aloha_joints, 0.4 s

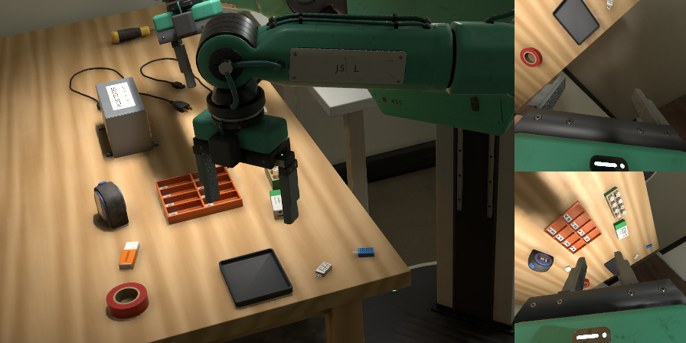R joints 36 91 -6 138 117 -89 27, 351 -326 216, 17 31 -94, -44 87 21, 46. L joints 107 7 -91 65 105 -97 59, 659 -29 226, 0 0 -100, 0 100 0, 110. Torso joints 508. Camera 1385 536 816, -69 -52 -51, -55 83 -11
[1.864, 0.119, -1.595, 1.141, 1.831, -1.701, 1.038, 1.00, 0.635, 1.587, -0.109, 2.407, 2.047, -1.548, 0.469, 0.42, 0.508]

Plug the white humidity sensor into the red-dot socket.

[1.864, 0.121, -1.594, 1.145, 1.831, -1.701, 1.039, 1.00, 1.002, 1.178, -0.263, 2.431, 1.848, -1.667, 0.301, 0.42, 0.508]
